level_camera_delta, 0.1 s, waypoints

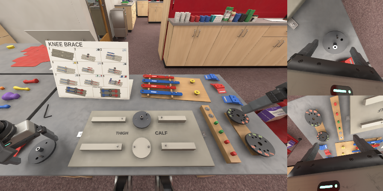R 351 222 155, 0 97 22, -100 0 0, 110. L -398 396 99, 0 100 -1, -74 0 -68, 104. Base. Head 0 47. Camera 429, 0 73 68, 100 0 0

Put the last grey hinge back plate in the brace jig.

R499500500500501500500 L500519500501500500500 B500500500 E499498
